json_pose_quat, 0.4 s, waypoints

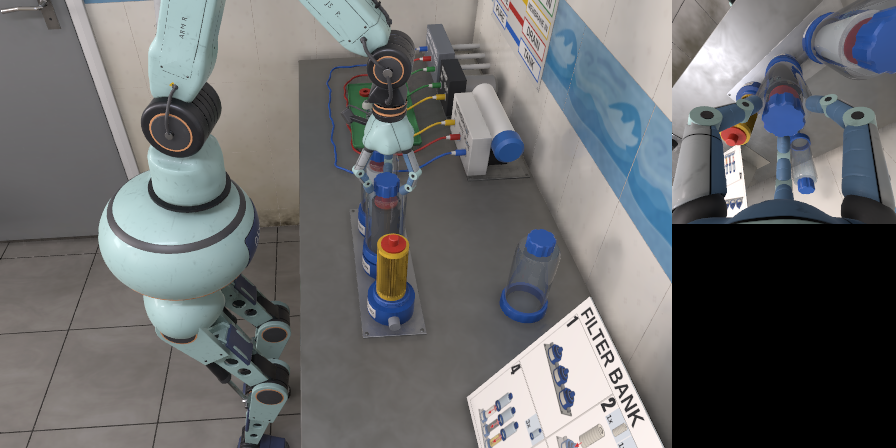R 356 -74 238, 0 0 -100, 93 37 0, 57, tips 0 -36 147, 31 18 147, -32 18 146. Base. Camera 248 -941 931, 1 74 -68, 100 -4 -3
{"arm": {"position": [0.356, -0.074, 0.238], "rotation": [0.001, -0.562, -0.827, 0.000], "gripper": 0.057, "thumb": [0.000, -0.036, 0.147], "index": [0.031, 0.018, 0.147], "middle": [-0.032, 0.018, 0.146]}, "base": [0.000, 0.000, 0.000]}

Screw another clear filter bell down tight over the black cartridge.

{"arm": {"position": [0.356, -0.074, 0.237], "rotation": [0.001, -0.566, -0.824, 0.000], "gripper": 0.042, "thumb": [0.000, -0.029, 0.147], "index": [0.026, 0.015, 0.147], "middle": [-0.025, 0.014, 0.146]}}
